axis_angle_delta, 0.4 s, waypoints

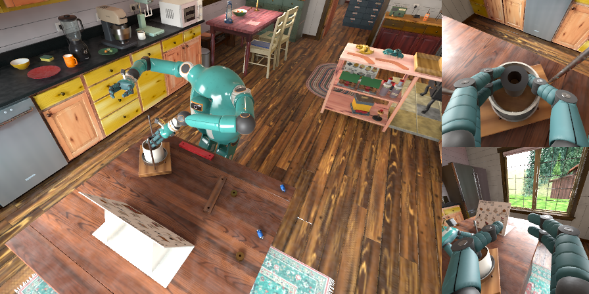R 537 -163 1247, 73 68 1, 68 -73 3, 40, tips 0 -29 146, 12 28 147, -12 28 147. L 515 59 1067, 54 -56 -63, -74 -67 -4, 31, tips 0 24 145, 12 -23 146, -12 -25 146. Base. Camera 944 973 1898, -53 -51 -67, -71 70 3

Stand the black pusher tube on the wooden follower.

right position: 0.0 0.0 0.0; gripper: 4.0; thumb: 0.0 0.0 0.0; index: 0.0 0.0 0.0; middle: 0.0 0.0 0.0
left position: 0.0 0.0 -0.1; rotation: 0.73 0.67 0.13 0.1; gripper: 3.6; thumb: 0.0 0.3 0.0; index: 0.0 -0.3 0.0; middle: 0.0 -0.3 0.0
base: 0.0 0.0 0.0
